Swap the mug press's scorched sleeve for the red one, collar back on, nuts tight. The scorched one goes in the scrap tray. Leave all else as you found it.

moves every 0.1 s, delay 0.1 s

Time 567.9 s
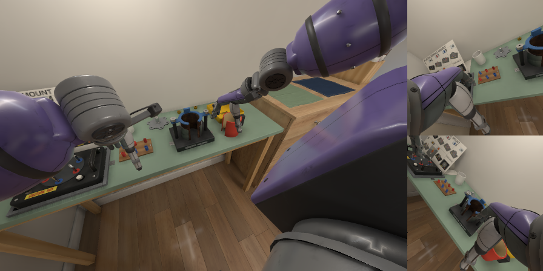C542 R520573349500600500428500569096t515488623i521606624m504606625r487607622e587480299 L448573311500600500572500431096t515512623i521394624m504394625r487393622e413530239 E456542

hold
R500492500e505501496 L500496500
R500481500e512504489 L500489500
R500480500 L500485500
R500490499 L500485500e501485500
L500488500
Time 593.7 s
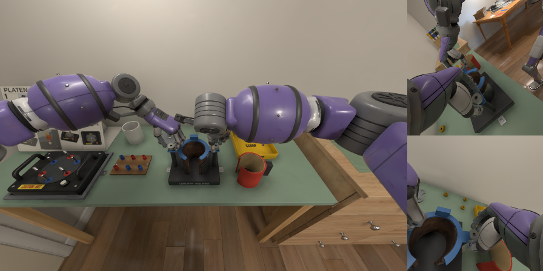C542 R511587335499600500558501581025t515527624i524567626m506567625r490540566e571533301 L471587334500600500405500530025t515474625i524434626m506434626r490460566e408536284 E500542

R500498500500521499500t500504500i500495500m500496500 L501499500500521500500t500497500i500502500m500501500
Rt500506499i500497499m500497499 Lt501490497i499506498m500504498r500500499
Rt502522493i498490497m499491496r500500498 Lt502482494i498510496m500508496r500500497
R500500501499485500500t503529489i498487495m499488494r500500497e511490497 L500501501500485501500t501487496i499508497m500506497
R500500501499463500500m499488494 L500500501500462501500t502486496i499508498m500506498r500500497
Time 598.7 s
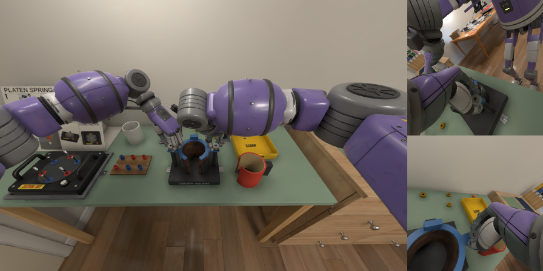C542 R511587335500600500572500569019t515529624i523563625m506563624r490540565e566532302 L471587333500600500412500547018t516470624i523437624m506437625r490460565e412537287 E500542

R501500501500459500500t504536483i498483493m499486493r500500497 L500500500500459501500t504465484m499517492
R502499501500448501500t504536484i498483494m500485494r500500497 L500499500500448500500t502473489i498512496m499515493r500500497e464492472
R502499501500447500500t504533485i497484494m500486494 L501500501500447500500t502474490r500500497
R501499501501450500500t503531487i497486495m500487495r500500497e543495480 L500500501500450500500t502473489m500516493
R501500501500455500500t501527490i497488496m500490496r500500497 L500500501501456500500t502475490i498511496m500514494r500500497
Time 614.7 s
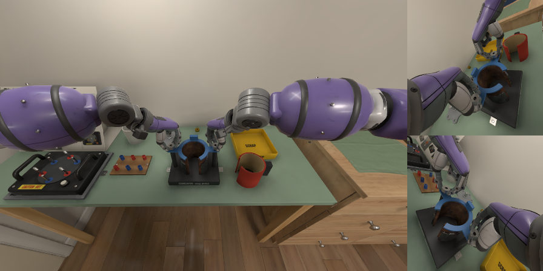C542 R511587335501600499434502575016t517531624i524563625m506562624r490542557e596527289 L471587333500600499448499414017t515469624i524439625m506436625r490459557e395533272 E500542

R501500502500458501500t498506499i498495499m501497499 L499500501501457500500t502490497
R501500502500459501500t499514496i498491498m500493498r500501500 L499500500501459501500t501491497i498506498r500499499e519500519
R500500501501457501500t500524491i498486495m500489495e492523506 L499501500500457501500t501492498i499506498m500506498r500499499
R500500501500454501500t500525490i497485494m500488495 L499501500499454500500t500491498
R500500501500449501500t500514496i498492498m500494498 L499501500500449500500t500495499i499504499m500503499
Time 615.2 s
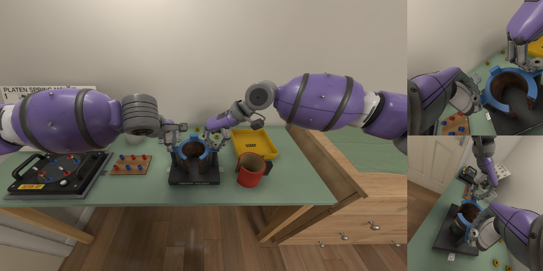C542 R511586335501600500400501506016t516532624i524563625m506562624r490543556e593534291 L471586334501600500526500403018t516470624i524438625m506437625r490457555e406534283 E500542

R500500501500446500500t500501500i499500500m500499500 L499501499499446501500t500499500i499500500m499500500r500501501e544498528
R500500500500454500500t500498500i500501500m500501500 L499500499499455501500t500500499i500499500m500499500e538488522
R500500499500476501500t500497500i500501500m500502500 L499500499500477501500t500501500i500498500m500498500
R500500499t499497500i500502500m500502500 Lt500502500i500498500m500497500
Rt500497500i500502500m500503500 Lt500502500i500497500m500496500
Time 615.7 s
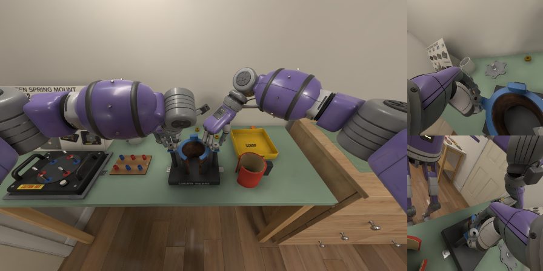C542 R511586335499600501415500447021t517529624i524566625m506565625r490543556e580537297 L471586333500600500577500436023t516473624i524435626m506435625r490458556e420532291 E500542

Rt500497500i500504500m500504500 Lt499505500i499493500m500495500r500501503
Ri500503500 Lt499503500i499493499r500501505
Rt500498500r500499501 L501500501500500500500i500496500r500502506
Rt499498500r500498505 Li501500500r500501506
Rm501501501r500499505 L500500500i500502500r500500505
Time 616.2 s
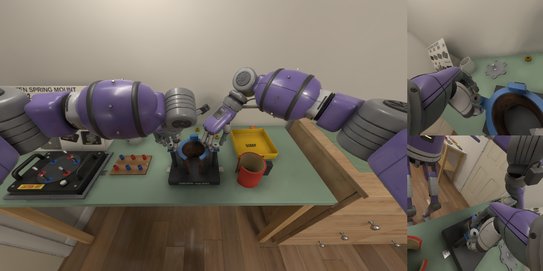C542 R511586335500600501415500447029t517525624i524570625m506568625r490542558e580537297 L471586333500600500576500436032t515476624i524429626m506430625r490460563e420532292 E500542

R500500500500510499500r500499506 L500500500500511500500r500500503e492491496
R500500500500532499500r500499505 L500500500500532500500m501501500
R500500500500548500500t499499501r500499504 L500500500500548500500e462490478
R500500499500551501500 L499500499500551500500
R499499500500548501500r500500501 L499499499500548500500
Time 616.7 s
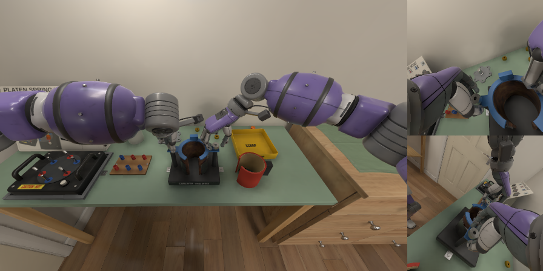C542 R511587335501600500400501503031t515524625i524570625m507569626r490540565e592535292 L471586334499600500529500404031t515476624i523430625m507430625r490460566e407528284 E500542

R499499500500545501500 L499500500500545499500e469498474
R499500499500543501500 L500500501500543499500
R500500499500541501500 L500499500500541499500
R500500500500540500500 L499500500500540499500
R500499501500541500500 L499500501500541499500
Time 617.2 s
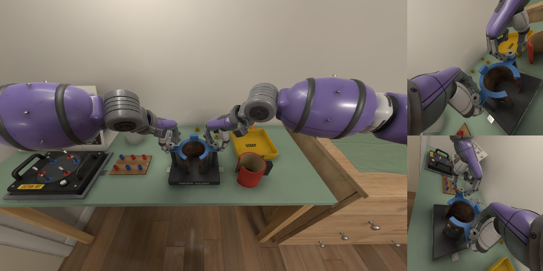C542 R511586335501600500431501573031t515524625i524570625m507569626r490540566e597530289 L471586333499600499452499412031t515476624i523430625m507431625r490460566e396527273 E500542

R499499501500541501500 L499500501500540500500e499498498
R499500501500541501500 L500499501500540500500
R500500501500541500500 L500500501500541499500
R500501500500544499500 L500501501500544499500e512523513
R499500501500550499500 L501500500500550499500
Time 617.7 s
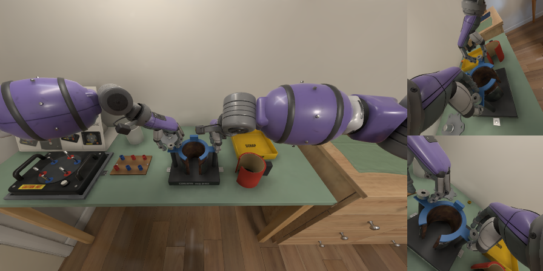C542 R511587335500600500501500600031t515524625i524570626m507569626r490540566e586532295 L471587334499600500405499469031t515476624i523430625m507431625r490460566e398532275 E500542

R499501500500554500500t500507500i500494500m500494500e452506520 L500500499500554500500t500495500i500505500m500505500
R500501500499556500500e450494517 L500499500501556500500
R500500499499545499500i500494500m500494500e462490511 L501500500500545500500i500505500m500505500
R500499500500522499500t501505498i499499499m500499499 L501500500500522500500t500496500i500504500m500504500
Rt502513496i499496499m499496498r500501498 L501500500500507501500t500490497i500504499m499505498r500500499
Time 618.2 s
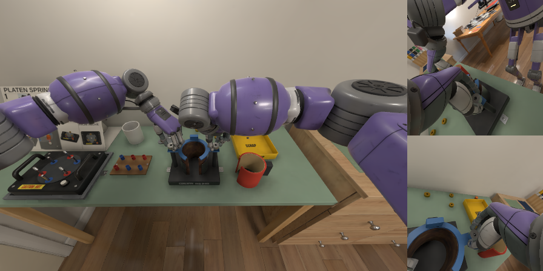C542 R511587335500600500572500569021t514527625i524563625m507564626r490540566e566531302 L471587334501600500411501546021t516472625i523436625m507436626r490460566e412536287 E500542

Rt502518494i499494498m499494497r500500497 L500500499t502477492i499511496m499510495r500500497
R501500500500487500500t502522492i499491497m499491496 L500500500500487501500t503470487i498514494m499513493
R501500501500465500500t503529488i498488495m500487494r500500497e527491493 L500500500500465500500t503471488i498513495r500500497
R501499500500451500500i498489496r500500497 L500499499500451500500t504471488i498514495r500500497
R502499500500447500500t503531488i498488496m500487495 L500499499500447500500
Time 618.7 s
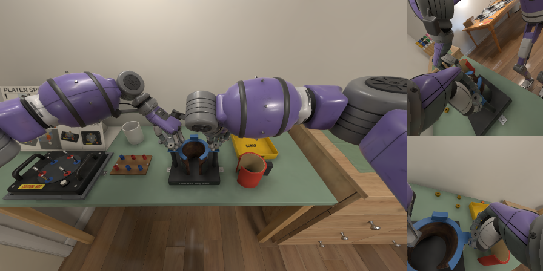C542 R511586335500600500537500593016t515531624i523562624m506563624r490540561e576528299 L471586334499600500400499506016t514469623i524437625m506438624r490460562e403536280 E500542

R502499501500449500500t503530488m499487494r500500497e542495481 L501499500500450500500t505474489i498513495r500500497e474487476
R501499501500454500500t502529489i498488496m499487495 L500499500501455500500t505476491i497512496m500511496r500499497
R501499501500456500500t501526490i498490496m499489495r500501497 L501500500501457500500t504478491i497511496m500510496
R501499501500458500500t500522492i499492497m500491496e526498484 L501500500500459500500t504480492m500509496r500499498
R501499501500457500500t500519494i499493498m500492497r500501498 L500500500500458500500t504480493i499510497r500499498
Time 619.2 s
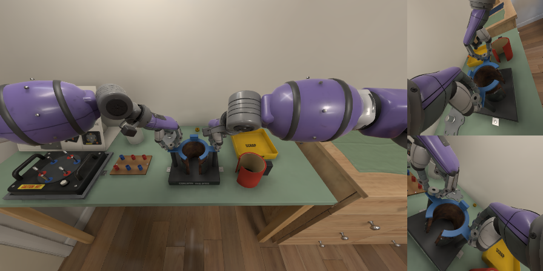C542 R511586335501600499455501590017t516531624i523562624m506563625r490541557e593527291 L471586334499600499429499430017t515469623i523437625m507438624r490459558e395530272 E500542

R501499501500456501500t499517494i499493498m500493497r500501499 L500500500500457500500t504479493i499511497
R501499501500457501500t499517495r500501499 L501499500501457500500t504477492i498512496m499510496r500499499
R501499502500459501500t499516495i499493498r500502499 L501499500501459500500
R501499502500459501500t500518494i499492498m499491497 L501500501501458501500
R500499502501456501500t500520493m499491496e488525508 L500500501500456501500t504479492m500509496r500499499
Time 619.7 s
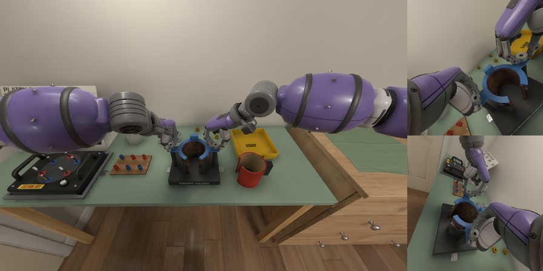C542 R511586335502600499406502533017t515530624i524562625m506563625r490543556e596529289 L471586333500600500499500400017t515469624i523436625m506438624r490458556e401531278 E500542

R500499502501452501500t500517495m500492497 L500499501500453501500t503482494i499510497m500507497
R500500502500448501500t500507498i499497499m500497499 L500500501500448501500t501492498i500504499m500503499r500499500e540503528
R500499502500447501500t500499500i500501500m501500500 L500499501500447501500t499500500i500499500m499500500r500501501e544500527
R500499501500481501500t500499500m500501500 L500499501500481501500t500501500m500499500
R499500501500524500500t499498500i500501500m500502500 L500500500500525501500t501501500i499498500m500498500
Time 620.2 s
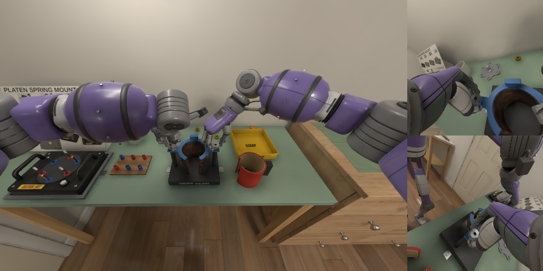C542 R511586335500600500408500460021t516529624i524564625m507564625r490544556e583537296 L471586333501600500567499426020t514472624i523436625m506437624r490458556e417532290 E500542

R500499500500547500500t499498500i500502500m500503500 L500499499500547501500t501501500i500497500m500497500e465493478
R500499500500549501500t500496500i500504500m500504500 L500499499500549501500t500503499i500495500m500496500
R500499501500547501500 L500500501500547500500m500496500
R499500500500543500500t500497500m500502500r500499501 L499501501500544500500t500503500i500499500m500498500r500500501e471498475
R499500499500541500500r500498504 L499500500500542500500m500498500r500501505
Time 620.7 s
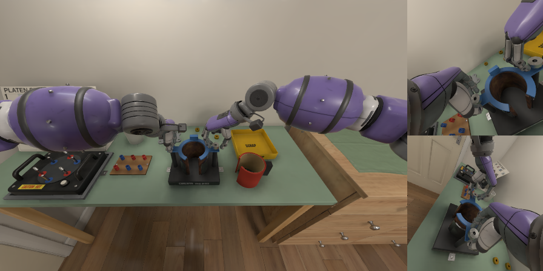C542 R511587335501600500409501542029t515525624i524569625m506569625r490543556e596532289 L471587334499600500488500401028t515475623i523431625m506432625r490458557e400530277 E500542

R500500499500540501500r500497506 L499500500500540500500i500500501r500501505
R500500500500542501500i500501500r500497507 L499501500500541500500m500499501r500501506
R500499502501542500500r500499506 L499500501499541499500i501499500r500501505
R499499502501542500500m500501500r500500504 L499500501499541499500
R499500501500542500500r500500503 L500500501500542500500
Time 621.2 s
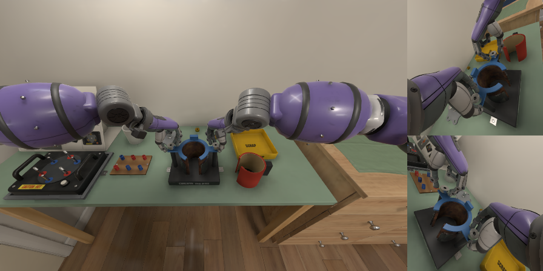C542 R511586335500600500463500593030t515524624i524570625m506569625r490540564e593531291 L471587334499600499423499436030t515476624i524431625m506431626r490460565e395530272 E500542

R500500500500543500500 L501500501501543500500t500501500r500500501
R500500500500548500500r500500501e463502519 L500500500500547499500r500500501e517520517
R500500501499553500500t500503500i499497500m500497500 L500500500500553499500t500498500i500503500m500504499
R499501500499555499500t500504500i499495500m500495500e450497519 L500501500500555500500t500496500i500504500m500505499
R500501500499550499500t500504500e455489514 L501500500500550500500i500504500m500505500
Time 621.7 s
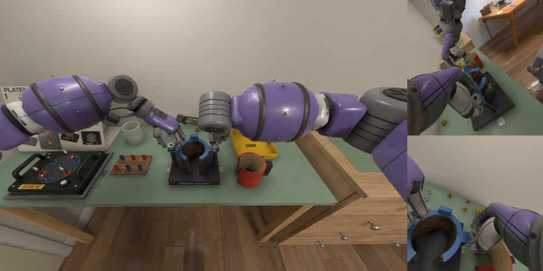C542 R511586335499600499550501586026t515526624i524567625m506568625r490540566e573532300 L471586334500600500402500520026t515474624i524433625m506434625r490460566e406538282 E500542

R500500499500531499500t500504500i500495500m500495500 L501499499500532500500t500497500i500504500m500504500
R500499499500512499500t500499500i501500500m499500500 Lt500497500i500504500
Rt501513496i500494498m500495497r500500499 L500500499500502501500t501500500i499500500m501500500
R500500500500495500500t503528489i498487495m499488494r500500497 L500500500500495501500t502480494i498508497m500509496r500500498
R500500501500474500500t504538482i497481493m499483492 L500501500500474501500t504463484i497516494m499517492r500500497
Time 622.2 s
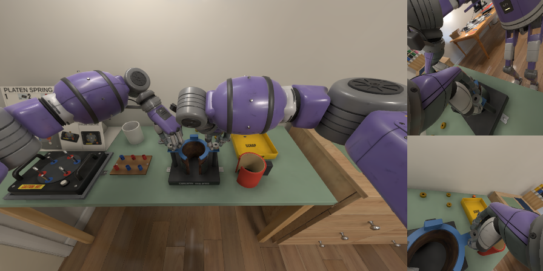C542 R511586335500600500570500571017t515530623i524563625m506563624r490540565e566530302 L471586334500600500411500545020t515471624i523437625m506437625r490460566e412538287 E500542

R501500501500455500500t505539481i497481492m499483492r500500497e537490489 L500501500500455501500t505458479i497520492m499521490
R501499501500448500500t505539480r500500497 L500500500500448500500t505462480m499520490r500500497
R501499501500448500500t504536482i497483493m501484493 L500500500500448499500t505464483i498518493m499520491r500500497e470489474
R501499501500452500500t503533485i497484494m501486494r500500497 L500500500501452499500t504468485i499516494m497518492
R501499501500455500500t502528488i497487495m500488495r500500497e533497482 L500500500501456500500t502472488i499514495m499515493r500500497
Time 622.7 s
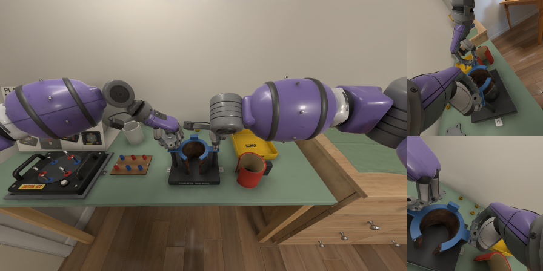C542 R511586335501600499491501600015t516532623i525561624m506562624r490540561e587527295 L471586334499600500409500459016t516469624i524438624m506437625r490460561e396534274 E500542

R500500501500456501500t501524491i497489496m499490496 L500500500500458500500t501478492i498510497m499512495
R500500501500457501500t500519493i497491497m500492497r500501497 L500500500499458500500t501482494i498508498m500510496r500499497
R501500501500456501500t500516495i498493498m501493498e515497489 L500501501499457500500t501485495i498507498m501509497
R501500501500456501500t500515496m501493498 L500500501500456499500t500488496i499507498m501508497r500499498
R500500501500458501500r500501499 L500500501501458500500r500499498
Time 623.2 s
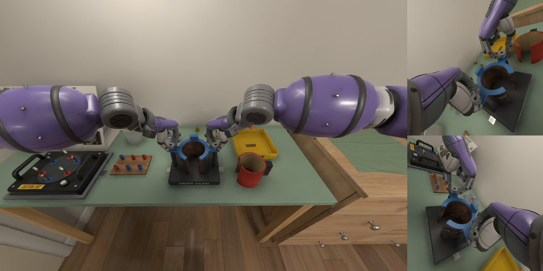C542 R511586335501600499422501563017t516531624i524563625m506563625r490541557e597526289 L471586333500600499464499407017t515469624i523437625m506437625r490459557e396532273 E500542

R500500501500459500500t500516495m500492497 L500501501501459500500t501485496i499508498m499510496r500499499
R500500501501457501500r500502499e491525507 L500500501500456500500t501481494i499509497m499512495r500498499
R500500501500453501500 L500500500500452500500t501480493
R500500501500450500500t500517494i498491497 L500500500500450500500t501479493i498510497m500512495
R500500501500446500500t500518494i498490497m500491496 L500501500499446500500e545496528
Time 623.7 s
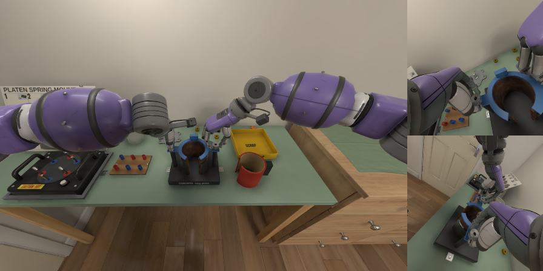C542 R511586335501600501401501485017t516531624i524563625m506563625r490543556e589535293 L471586333501600500545500411017t515470624i524438625m506437625r490457556e410535286 E500542

R500499501500456501500t500519494 L500499500499456501500e536485521
R499497500500478500500t501519493m500490496 L500497500500479501500e519484510
R499497500500494499500 L500497500t501481494i499509498m499511496
Li499508497
Lt501482495
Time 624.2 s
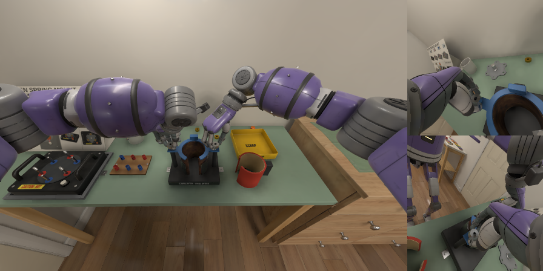C542 R511585335500600500415500447016t516531624i524563625m506563625r490543556e579537298 L471585334500600500576500435017t515470624i524438625m506437625r490457556e420530292 E500542

Lt501484495i499507497m500510496
R500499500 Lt501485495i499506498m500509496
Lt501485496m500508497
Li499505499
R500495500500502500500 L500495500500501500500t501484495i499506498m500509496e501492500
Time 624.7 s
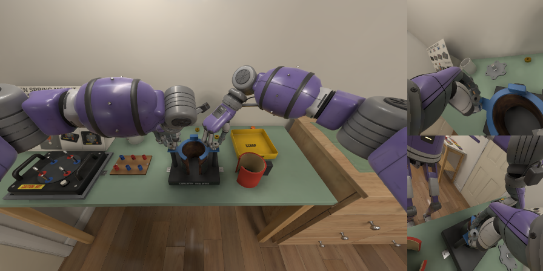C542 R511585335500600500415500447016t516531624i524563625m506563625r490543556e579536298 L471585334500600500576500435017t515470624i524438625m506438626r490457556e420530292 E500542

R500486500500506500500 L500486500500503500500e499486499
R501482494500511500500 L494482495500507500500t501485495m500509496e487484493
R502486485500516500500 L484486487500513500500t500488497i499504499m500507497
R503492477500518500500 L474492480500517500500
R503497473500519500500 L470497477500518500500t501485496i499505499m500508497
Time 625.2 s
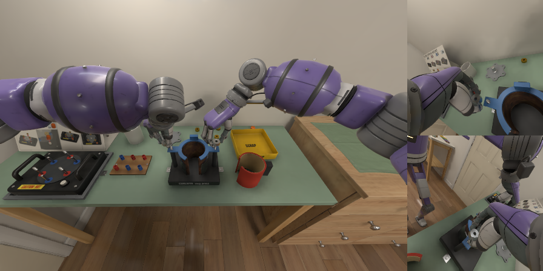C542 R512579330501600501406501467016t516531624i524563625m506563625r490543556e589533293 L465579329500600500564500423018t515471624i524438625m506437625r490457556e409525285 E500542

R503500471500519501500 L471504478499517500500t501484495i499507498m500509496
R504500470499519501500 L476511481499517500500i499506498
R504503469499520500500 L482520486500518500500t501486495
R504508470499520500500 L489528491500518500500t501487496
R503521475499516500500t500518494 L495534496500517500500i499505499m499508497e486512483
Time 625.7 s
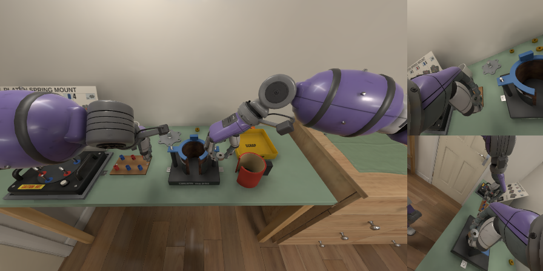C542 R514580314501600501400501503016t516531624i524563625m506563625r490543556e604532283 L454587320500600500535500406017t515471624i524439625m507438625r490457556e392530269 E500542

R502538483499511500500 L498538499500517500500t501484495i498506498m499509496e489513486
R501550490500506501500 L500541500500518500500t501482495e492514489
R500554496 L500541500500517500500
R500555499500500500500e495523501 L500541500500516500500i499507498
R500552500e492521503 L499540501500513499500m500510496
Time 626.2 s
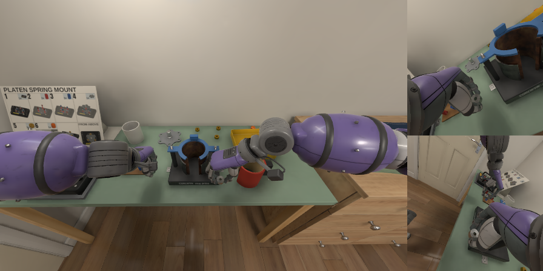C542 R515606309500600500401500514016t515531624i524562625m506563625r490543556e606542280 L454608319499600500503500400017t515470624i523438625m506438625r490457556e389537263 E500542

R500544500t500509498i499495499m500495498 L499536501500509499500t500491498i500504499m500505498
R500533500t501500500i500500501m500499500 L500528500t500501500i499500500m500501500
R501520500t500499500i500501500m500501500 L501517499i500499500m500499500
R500509500t500499500i500502500m500502500 L500508500t500501500i500498500m500498500
Rt500499499i500502499m500503499 Lt500501500i500497500m500497500
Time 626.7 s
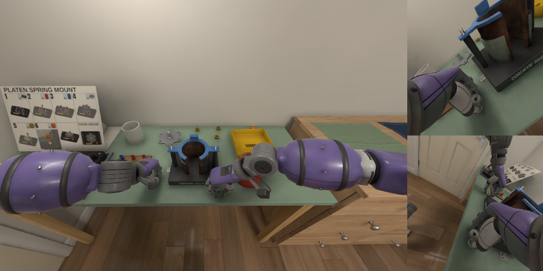C542 R515621309500600500401500514020t515529624i524564626m506564625r490543556e604549280 L453621319500600500495500400021t515472624i524437625m506436625r490457556e390542263 E500542

R500500500t500498500i500503500m500503500 L500500500500500500500t500502500i500497500m500497500
Rt500493500i500508500m500507500r500498504 Lt500507500i500493500m500492500r500502504
Rr500497506 Lt500507500i500493500r500503506
Rr500498507 Lt500505500r500503507
Rr500499506 Lt500501500r500501506
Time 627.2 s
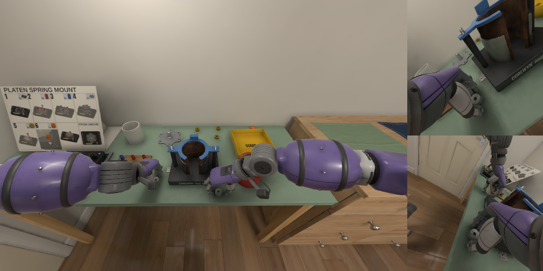C542 R515621309500600500401500514035t515522624i524572625m506572625r490541561e604549280 L453621319500600500495500400036t515479624i523429625m506428625r490460561e390542263 E500542

R500492500r500500504 L500491500r500500504
R500479500r500500503 L500476500r500500503
R502467501500501500500 L500460500500499500500e494481495
R507459501500503500500 L500450500e494477494
R516459502500507500500 L500446500500499500500e494476493
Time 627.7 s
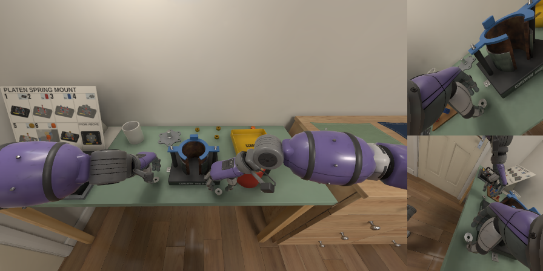C542 R516608309500600500401500516036t515521624i524573625m506572625r490541566e607543279 L454606319500600500496500400036t515479624i523428625m506427625r490460566e388536261 E500542

R526463504500511500500 L500444500500498500500t500499500m500501500e497476495
R534468505500514500500 L503444502t500498500i500501500m500502500
R538473505499515500500 L508447506500498500500t500494499i500502500m500503499
R539475505499516500500 L520458514t500497500m500503500
R538477505500515500500 L534476524499499501500t500497500m500502500
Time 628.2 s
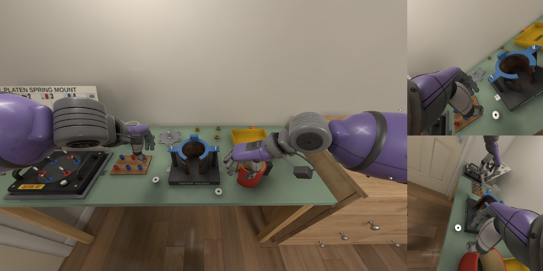C541 R534591312500600500408500540036t515521624i524573625m506572625r490541566e619535265 L457578322500600501499501400030t515475624i523430625m506430625r490460566e389524263 E500542

R534479505500513500500 L543489531499498501500t501491498i500504499m500505499r500500498e539486546
R527484504500511499500 L546497532500498500500t500499500i500501500m500501500r500500501e542491543
R516490503500507499500e505494488 L546500532t500493499i500504500m500504499r500500499e544495539
L546501532501499500500t499504501i500500501m500499501r500500501e546498534
R501498501 L541506529501498500500
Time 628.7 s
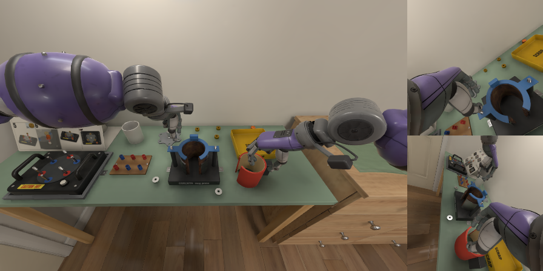C542 R545584314501600501416500555036t515521624i524573625m506572625r490541566e624532255 L481575340499600500501500400021t515469624i523433625m506434625r490460565e412520286 E500542

L533520523t500503501i501500500m500499501
L521527515501499499500t500497500i500506500m500505500
L508529507
L500522501t500495500i500505500m500506500
L499511500t500496500i500506500m500505500
